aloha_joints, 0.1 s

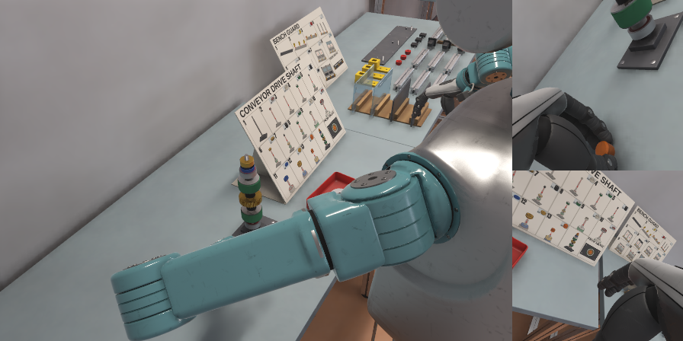R joints 54 86 -63 134 47 -60 59, 404 -338 213, 0 0 -100, 100 0 0, 96, tips 15 -12 123, 21 106 124, 4 106 125. L joints 64 65 -106 108 10 -41 88, 426 323 16, 0 0 -100, -100 2 0, 15, tips 15 -30 124, 24 -59 126, 6 -61 125. Torso joints 352. Base. Camera -194 554 844, 69 -39 -61, -54 -84 -6
[1.122, 1.141, -1.857, 1.886, 0.181, -0.712, 1.537, 0.15, 0.015, -0.030, 0.124, 0.024, -0.059, 0.126, 0.006, -0.061, 0.125, 0.948, 1.507, -1.094, 2.347, 0.825, -1.039, 1.031, 1.00, 0.015, -0.012, 0.123, 0.021, 0.106, 0.124, 0.004, 0.106, 0.125, 0.352, 0.000, 0.000, 0.000]

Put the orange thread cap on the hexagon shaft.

[1.122, 1.141, -1.856, 1.887, 0.181, -0.712, 1.537, 0.00, 0.015, -0.032, 0.124, 0.024, -0.056, 0.126, 0.006, -0.058, 0.125, 0.948, 1.507, -1.094, 2.347, 0.825, -1.039, 1.031, 1.00, 0.015, -0.012, 0.123, 0.021, 0.106, 0.124, 0.004, 0.106, 0.125, 0.352, 0.000, 0.000, 0.000]
